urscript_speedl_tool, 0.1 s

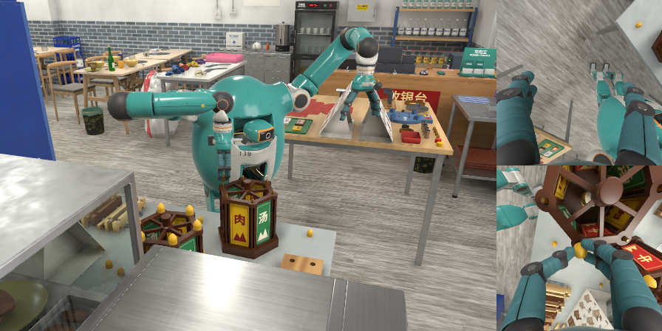R -80 524 1155, 0 100 -5, 15 -5 -99, 9, tips 0 -14 144, 12 10 146, -12 13 146. L 408 386 1386, 0 100 0, -92 0 -39, 126, tips 0 75 145, 12 -74 147, -12 -74 147. Base. Camera 756, 0 39 92, 100 0 0

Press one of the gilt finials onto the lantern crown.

speedl(in_tool([-0.002, -0.006, 0.025, 0.00, 0.00, 0.00]), a=5) # right
rq_move(255) # right
set_thumb([0.000, 0.000, 0.000]) # right
set_index([0.000, 0.000, 0.000]) # right
set_middle([0.000, 0.000, 0.000]) # right
speedl(in_tool([0.000, 0.000, 0.000, 0.00, 0.00, 0.00]), a=5) # left
rq_move(0) # left
set_thumb([0.000, 0.000, 0.000]) # left
set_index([0.000, 0.000, 0.000]) # left
set_middle([0.000, 0.000, 0.000]) # left
set_base([0.000, 0.000, 0.00])
